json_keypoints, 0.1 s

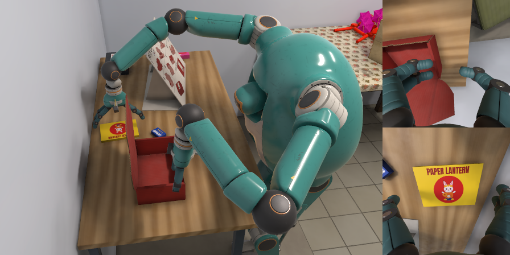R 608 -219 52, 1 -2 -100, 99 11 0, 126, tips 0 -95 132, 12 94 134, -12 93 134. L 423 218 158, 17 -8 -98, 19 98 -5, 45, tips 0 32 129, 12 -30 131, -12 -31 130. Base. Camera 481 933 915, -11 -78 -62, -99 15 0
{"right": {"points": [607.2, -217.2, 172.3, 535.2, -226.8, 52.0, 680.5, -211.3, 52.6], "thumb": [0.0, -94.8, 132.0], "index": [11.5, 94.4, 133.6], "middle": [-11.5, 93.1, 134.1]}, "left": {"points": [402.7, 228.2, 276.1, 428.8, 250.4, 156.5, 416.3, 186.4, 159.7], "thumb": [0.0, 31.8, 129.4], "index": [11.5, -30.3, 130.7], "middle": [-11.5, -30.7, 130.2]}, "base": [0.0, 0.0, 0.000]}

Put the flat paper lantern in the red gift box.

{"right": {"points": [610.3, -214.7, 150.2, 538.9, -224.4, 29.7, 684.2, -208.8, 30.9], "thumb": [0.0, -90.1, 134.5], "index": [11.5, 91.8, 135.3], "middle": [-11.5, 89.7, 136.5]}, "left": {"points": [402.6, 228.1, 276.3, 428.7, 250.1, 156.8, 416.3, 186.5, 160.0], "thumb": [0.0, 31.7, 129.4], "index": [11.5, -30.2, 130.8], "middle": [-11.5, -30.8, 130.2]}}
